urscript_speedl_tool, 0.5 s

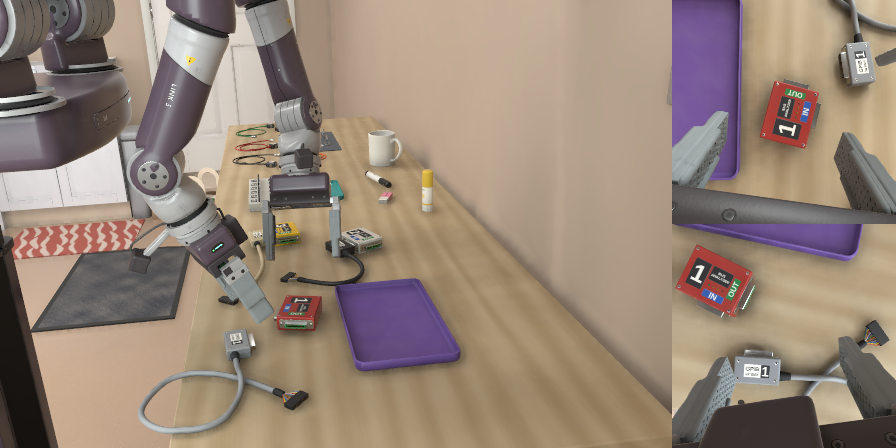R -141 395 789, 41 90 12, 47 -9 -88, 94. L -69 385 929, 0 89 -47, -100 3 4, 94. Camera 491, -1 34 94, 100 4 0

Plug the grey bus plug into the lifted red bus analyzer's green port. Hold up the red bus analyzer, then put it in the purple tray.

speedl(in_tool([-0.008, -0.056, 0.059, -0.06, 0.35, 0.35]), a=5) # right
rq_move(0) # right
speedl(in_tool([-0.025, 0.007, 0.056, -0.08, -0.05, 0.09]), a=5) # left
rq_move(0) # left
